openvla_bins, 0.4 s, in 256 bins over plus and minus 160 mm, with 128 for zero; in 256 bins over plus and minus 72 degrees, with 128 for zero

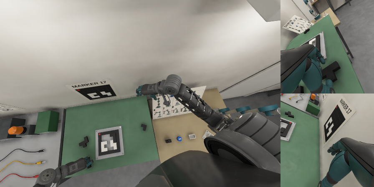R 41 20 650, 0 37 93, -96 -24 10, 96, tips 15 -12 123, 21 106 124, 4 106 125, -13 107 122. L -368 477 698, 0 36 93, -93 34 -13, 30, tips 15 -16 107, 16 -79 107, 6 -44 74, -10 -40 66. Base. Head -34 69. Camera 840, 0 -36 -93

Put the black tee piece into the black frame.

128 128 128 128 128 128 255 128 128 128 128 128 128 128 128 128 128 128 128 127 132 137 128 128 128 80 128 128 128 128 128 128 128 128 128 128 128 128 128 128 128 128 128
